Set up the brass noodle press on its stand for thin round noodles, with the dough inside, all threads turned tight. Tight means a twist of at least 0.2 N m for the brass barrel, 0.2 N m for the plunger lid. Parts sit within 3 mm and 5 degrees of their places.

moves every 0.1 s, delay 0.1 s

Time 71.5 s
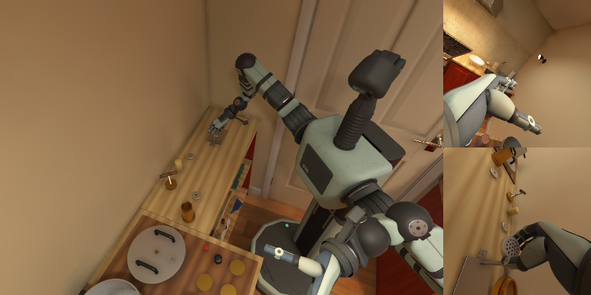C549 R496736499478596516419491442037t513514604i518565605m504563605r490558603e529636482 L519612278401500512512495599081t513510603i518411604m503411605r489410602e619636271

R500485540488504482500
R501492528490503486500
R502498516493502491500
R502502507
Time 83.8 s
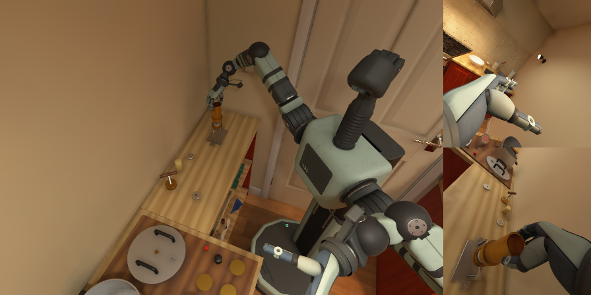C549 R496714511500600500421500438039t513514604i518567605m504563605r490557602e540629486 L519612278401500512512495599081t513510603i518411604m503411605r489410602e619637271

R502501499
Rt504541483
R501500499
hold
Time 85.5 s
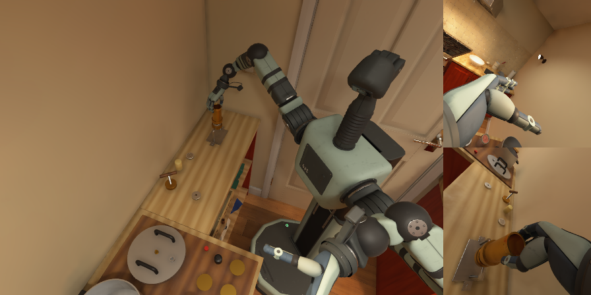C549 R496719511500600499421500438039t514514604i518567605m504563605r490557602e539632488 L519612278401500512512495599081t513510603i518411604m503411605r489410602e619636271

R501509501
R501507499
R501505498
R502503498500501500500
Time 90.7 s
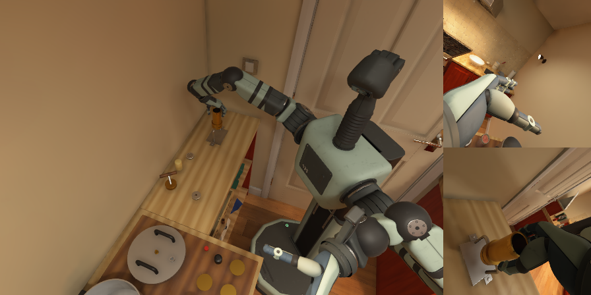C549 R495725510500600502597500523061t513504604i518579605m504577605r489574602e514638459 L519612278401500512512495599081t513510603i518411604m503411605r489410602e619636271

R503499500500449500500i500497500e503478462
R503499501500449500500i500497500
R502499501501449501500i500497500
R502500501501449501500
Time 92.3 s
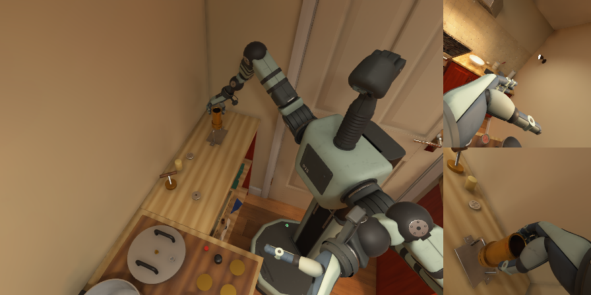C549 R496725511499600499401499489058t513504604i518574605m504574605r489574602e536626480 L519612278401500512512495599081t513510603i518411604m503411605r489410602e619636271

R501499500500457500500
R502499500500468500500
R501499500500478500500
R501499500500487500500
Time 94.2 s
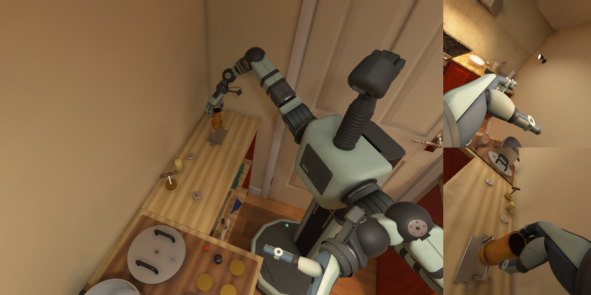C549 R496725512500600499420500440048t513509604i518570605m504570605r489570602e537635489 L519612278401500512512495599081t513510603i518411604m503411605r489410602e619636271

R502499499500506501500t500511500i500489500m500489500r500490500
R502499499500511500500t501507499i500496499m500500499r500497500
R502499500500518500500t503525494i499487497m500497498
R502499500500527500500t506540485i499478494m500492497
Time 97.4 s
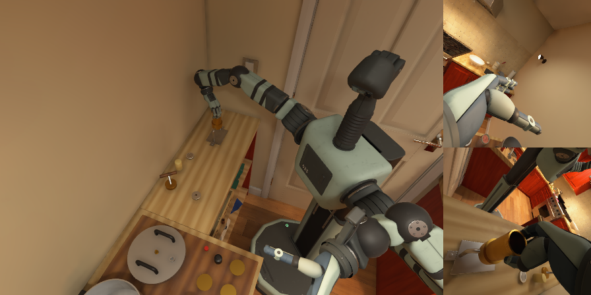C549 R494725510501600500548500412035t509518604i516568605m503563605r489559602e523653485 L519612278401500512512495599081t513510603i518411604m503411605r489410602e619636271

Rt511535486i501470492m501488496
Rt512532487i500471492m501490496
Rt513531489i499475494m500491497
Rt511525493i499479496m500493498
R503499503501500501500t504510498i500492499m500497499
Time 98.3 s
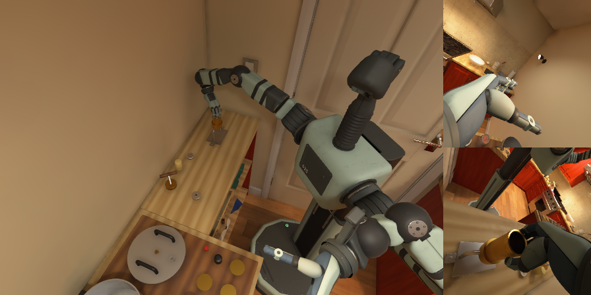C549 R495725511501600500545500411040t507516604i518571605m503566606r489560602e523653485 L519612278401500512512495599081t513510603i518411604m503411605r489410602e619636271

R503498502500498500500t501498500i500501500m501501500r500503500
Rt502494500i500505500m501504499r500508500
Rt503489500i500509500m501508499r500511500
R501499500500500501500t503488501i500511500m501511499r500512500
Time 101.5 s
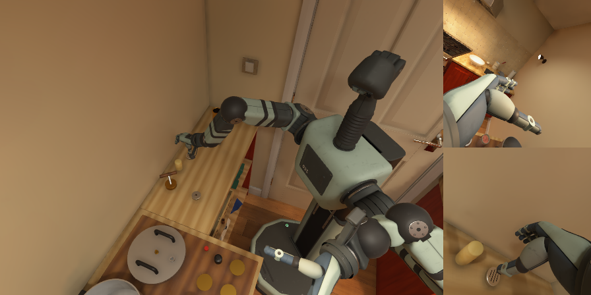C549 R454738459477595521416469545068t512500604i518580606m504580605r489580602e513641415 L519612278401500512512495599081t513510603i518411604m503411605r489410602e619636271

R485510481518465480500e499508493
R487509484516470481500
R489508487514474483500
R493506491510482487500
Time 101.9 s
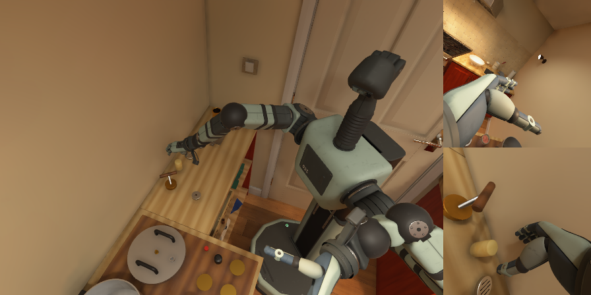C549 R448742452490593537400490497068t512500604i518580606m504580605r489580602e513644412 L519612278401500512512495599081t513510603i518411604m503411605r489410602e619636271

R497505495507488491500
R499503498504494495500
R500500500501498498500
hold
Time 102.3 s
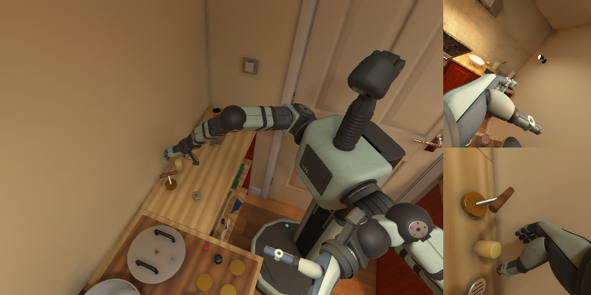C549 R447743450494591542401500486068t512500604i518580606m504580605r489580602e512645412 L519612278401500512512495599081t513510603i518411604m503411605r489410602e619636271

R501499502500500500500
R501500502
hold
hold
hold
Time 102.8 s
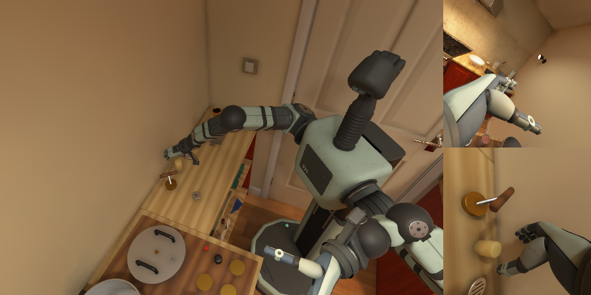C549 R447743450494591542401500486068t512500604i518580606m504580605r489580602e512645412 L519612278401500512512495599081t513510603i518411604m503411605r489410602e619636271

hold
R501500502
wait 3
R502508504t500503500i500498500m500497500r500497500
R502517506t500506500i500494500m500493500r500494500
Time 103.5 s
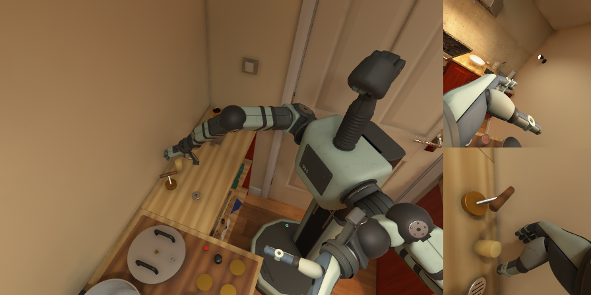C549 R447744451494591542401500486068t512500605i518580606m504580605r489580602e512646412 L519612278401500512512495599081t513510603i518411604m503411605r489410602e619636271

R502522507t500509500i500491500m500490500r500491500
R501522506t500511500i500490500m500489500r500490500
R501517504t500511500i500490500m500489500r500489500
R501509502t500510500i500489500m500489500r500489500
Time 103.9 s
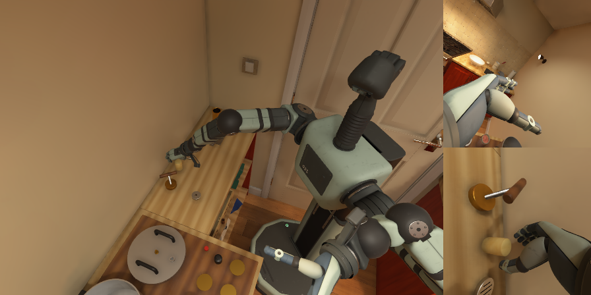C549 R448753453494591542401501486046t512510605i518569606m504568605r489569602e509653414 L519612278401500512512495599081t513510603i518411604m503411605r489410602e619636271

R501503501t500510500i500489500m500489500r500489500
R501500501t500510500i500494500m500495500r500495500
Rt500498500i500499500m500495500r500495500
Rt501502499i500495499m500500499r500495500
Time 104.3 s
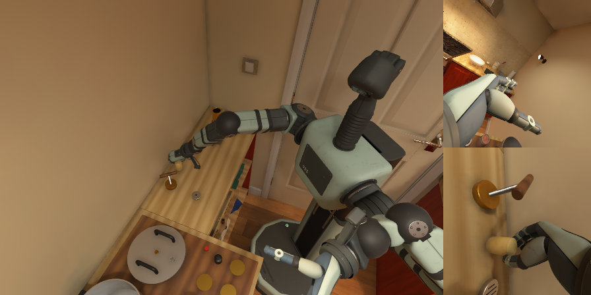C549 R448754453494591542401500486029t512518605i518561606m504558605r489558602e509654414 L519612278401500512512495599081t513510603i518411604m503411605r489410602e619636271

Rt501506498i500492498m500499499
Rt501510498m500499499
Rt501510498i500493499m500498500r500498500
hold
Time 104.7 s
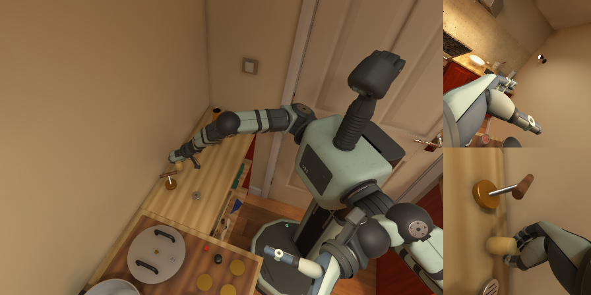C549 R448755453494591542401500486027t512518604i518559605m504556604r489554602e509654414 L519612278401500512512495599081t513510603i518411604m503411605r489410602e619636271

Rr500498500
Ri499492498m500498499
hold
R501494501
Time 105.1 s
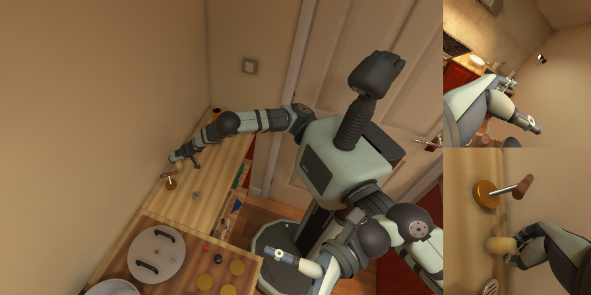C549 R448755453494591542401500486025t512520604i518558606m504555604r489552602e509654414 L519612278401500512512495599081t513510603i518411604m503411605r489410602e619636271

R502486502500499500500
R506478508499498500500
R513473515499496500500
R521467525500494500500
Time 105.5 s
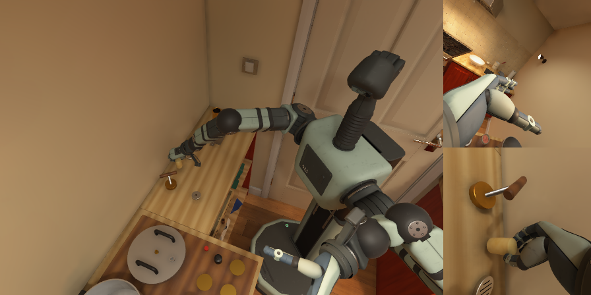C549 R449748455493591541401500484024t512520604i517558605m504555604r489551602e510646416 L519612277401500512512495599081t513510603i518411604m503411605r489410602e619636271

R527463532500493500500
R530462536499493500500
R530462537499492500500
R531463537499492500500
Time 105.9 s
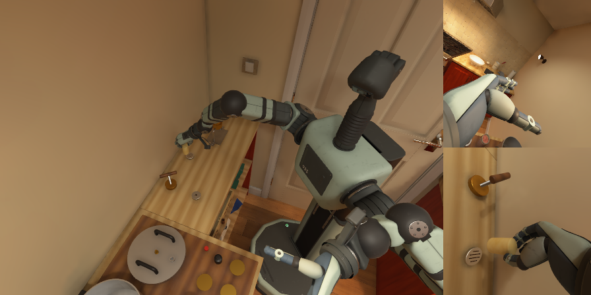C549 R460732468489591540404500474024t512520604i517558605m504555604r489551602e515632427 L519612278401500512512495599081t513510603i518411604m503411605r489410602e619636271

R531464538499492499500
R531465538500492499500
R532465538500492500500
R533466538500492500500
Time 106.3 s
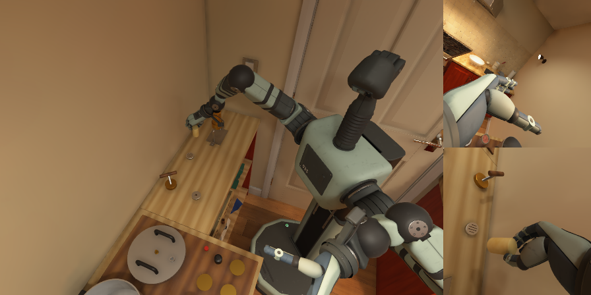C549 R473717484485591538407500462024t512520604i517558605m504555604r489551602e523619444 L519612278401500512512495599081t513510603i518411604m503411605r489410602e619636271

R532467538500492500500
R533469538500492500500
R533471538501493500500
R529479534501494500500
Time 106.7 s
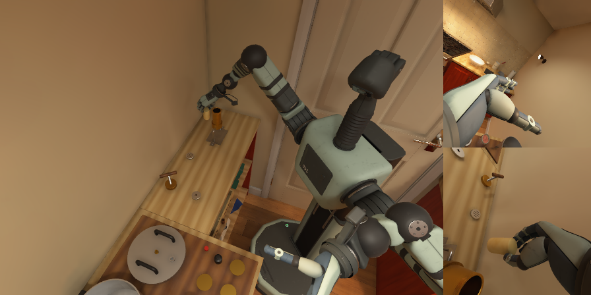C549 R489702502479591536413500451024t512520604i517558605m504555604r489551602e535613458 L519612278401500512512495599081t513510603i518411604m503411605r489410602e619636271

R524486529500495500500
R516496519500496500500
R509504510
R503506504
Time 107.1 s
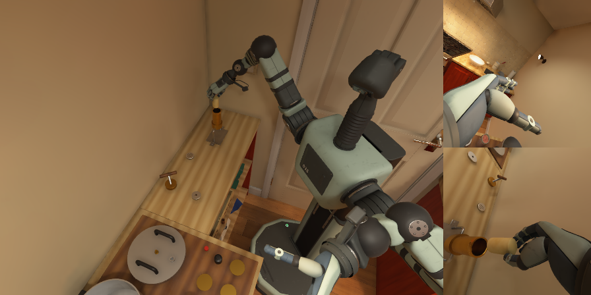C549 R496700511477591535416500446024t512520604i517558605m504555604r489551602e540613466 L519612278401500512512495599081t513510603i518411604m503411605r489410602e619636271

R501504501
R501503499
R502503499
hold
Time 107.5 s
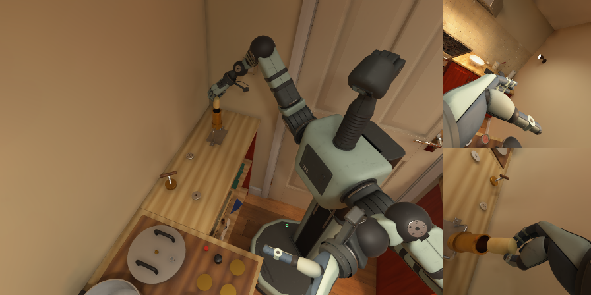C549 R496701511477591535416500446024t512520604i517558605m504555604r489551602e539614467 L519612278401500512512495599081t513510603i518411604m503411605r489410602e619636271

hold
R501500500
hold
hold
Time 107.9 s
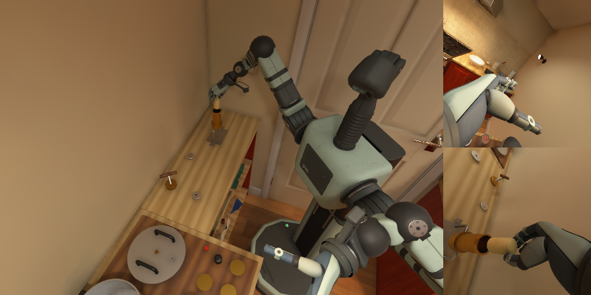C549 R496702511477591535416500446024t512520604i517558605m504555604r489551602e539614467 L519612278401500512512495599081t513510603i518411604m503411605r489410602e619636271

hold
hold
Rt500508499m500498500
R502499499
hold
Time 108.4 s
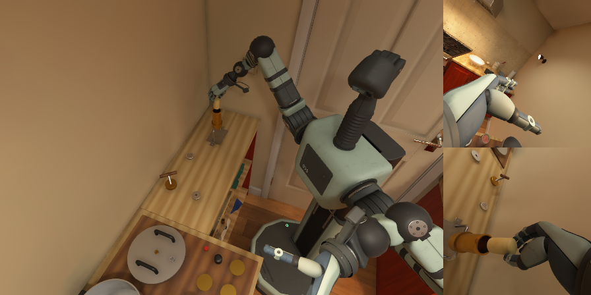C549 R496702511477591535416500446023t512520604i517558605m504554604r489551602e539614467 L519612278401500512512495599081t513510603i518411604m503411605r489410602e619636271

hold
hold
R502505501498500500500
R502512502497500499500
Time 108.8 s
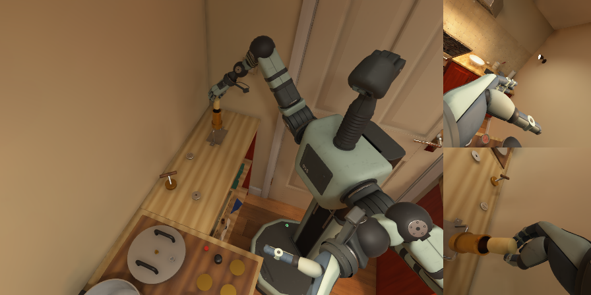C549 R496703511477591534416499446023t512521604i517558605m504554604r489551602e539614468 L519612278401500512512495599081t513510603i518411604m503411605r489410602e619636271

R501521503e492514512
R501525502499500500500e490516512
R501523500e493513511
R501517500
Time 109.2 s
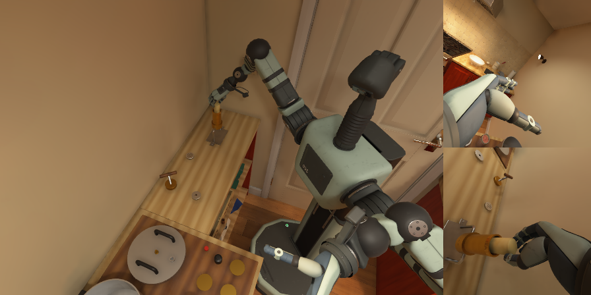C549 R496713512478592532416499446023t512521604i517558605m504554604r489551602e536620473 L519612278401500512512495599081t513510603i518411604m503411605r489410602e619636271

R501511499
R502507499
hold
hold
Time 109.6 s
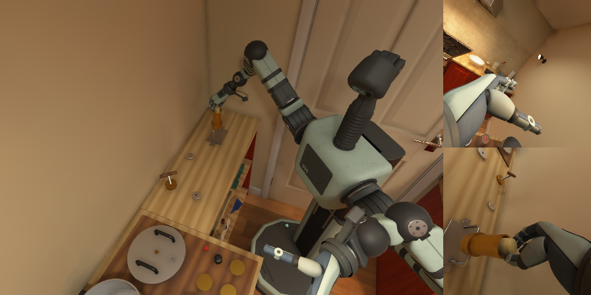C549 R496716511478592532416499446023t512521604i517558605m504554604r489551602e536622475 L519612278401500512512495599081t513510603i518411604m503411605r489410602e619636271

R501499500
hold
Rt501506499i500495499
R501499500500498500500t500502500i500498500m500499500
R501499500500497500500t500499500i500501500m500501500
Rr500501500
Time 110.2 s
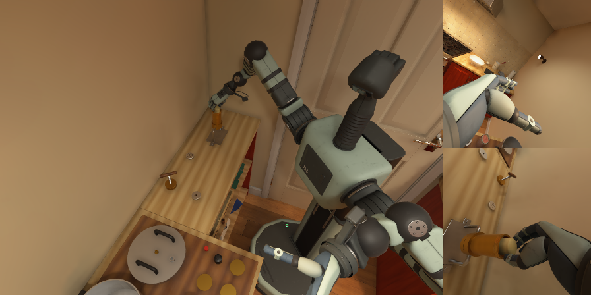C549 R496716511477592532417499444025t512519605i518558606m504554605r489551602e536622476 L519612278401500512512495599081t513510603i518411604m503411605r489410602e619636271

R502499500500498500500t500499500i500501500m500501500r500502500
R502498500i500502500m500503500r500503500
R501498500500499500500t501495500i500505500m500507500r500509500
R501498500t501493500i500508500m500511501r500511500
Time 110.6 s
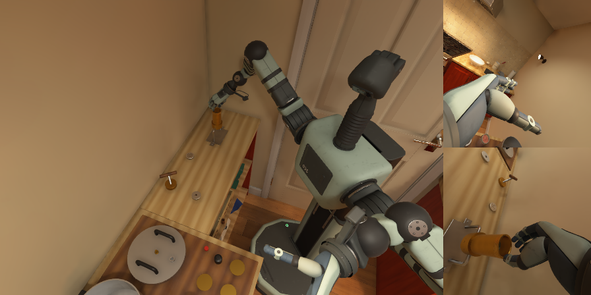C549 R496716511477592531418499442029t512518605i517561605m504558605r489556602e536622476 L519612278401500512512495599081t513510603i518411604m503411605r489410602e619636271

Rt501491500i500509500m500511501r500511500
Ri500506500r500510500
Rm500504500
hold
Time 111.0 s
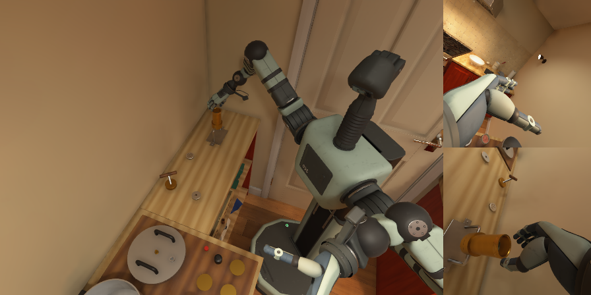C549 R496716511477592531418499442047t513510605i518569605m503569605r489569602e536622476 L519612278401500512512495599081t513510603i518411604m503411605r489410602e619636271

R501498500
R500493498500501501500
R497489494499503502500
R488492479498510504500
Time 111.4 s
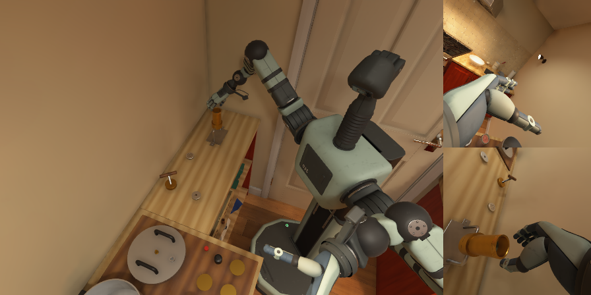C549 R495713510476592531417498444048t513509605i518569605m503570605r489570602e536620474 L519612278401500512512495599081t513510603i518411604m503411605r489410602e619636271

R479498464496518506500
R473503453495523507500
R470506449495525508500
R471508449495524508500
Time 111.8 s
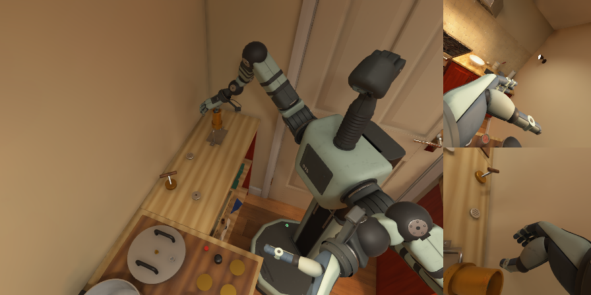C549 R482715490477592533404484477048t513509605i518569605m503570605r489570602e530616458 L519612278401500512512495599081t513510603i518411604m503411605r489410602e619636271

R472509452495524508500e482502437
R475509457495522507500e490503442
R477507461495520507500e495505450
R478507463496519507500e495510456
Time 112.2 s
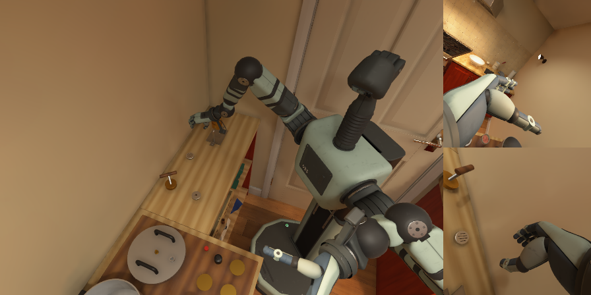C549 R472719474478592533403475505048t513509605i518569605m503570605r489570602e525618434 L519612278401500512512495599081t513510603i518411604m503411605r489410602e619636271

R476507462496520508500e492518452
R474507460496522508500e492526446
R471509456495524509500
R470511453495525510500
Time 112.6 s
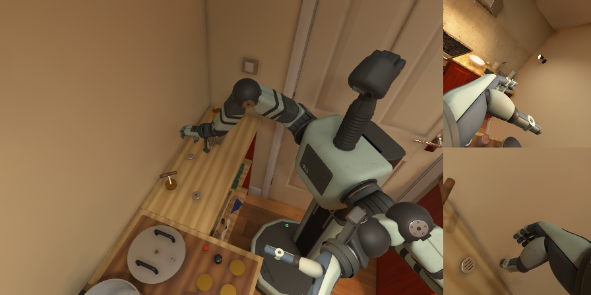C549 R461722456478591534413466535048t513509605i518569605m503570605r489570602e522627413 L519612278401500512512495599081t513510603i518411604m503411605r489410602e619636271

R469512451495526510500e493537466
R470512452495526510500e489540478
R473512457495524509500
R476513462496521508500
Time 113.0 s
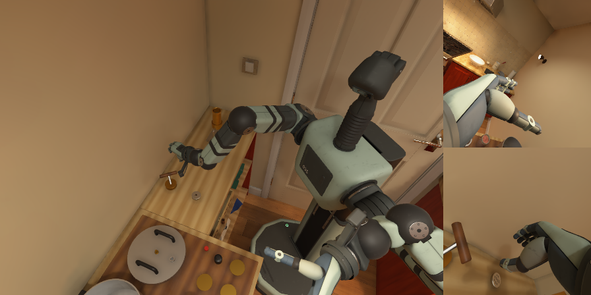C549 R446729433479591536441459569048t513509605i518569605m503570605r489570602e518644401 L519612277401500512512495599081t513510603i518411604m503411605r489410602e619636271

R481511469497516506500
R487509478498511505500
R493505489498506503500
R498502497499502501500
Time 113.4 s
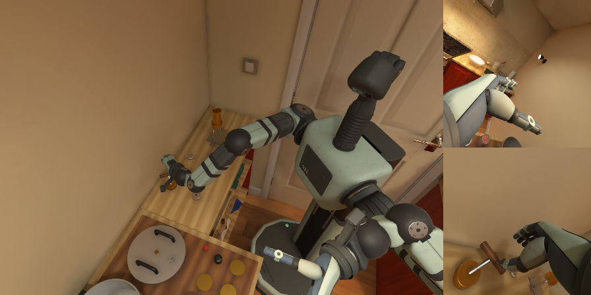C549 R441732424479591536454458578048t513509605i518569605m503570605r489570602e517659396 L519612277401500512512495599081t513510603i518411604m503411605r489410602e619636271

hold
hold
hold
hold
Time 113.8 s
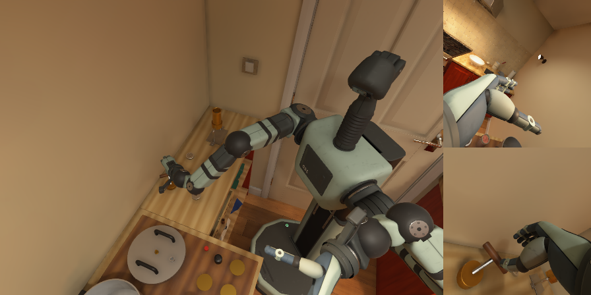C549 R441732424479591537454458578048t513509605i518569605m503570605r489570602e517660396 L519612278401500512512495599081t513510603i518411604m503411605r489410602e619636271

hold
hold
R500500503
hold
hold
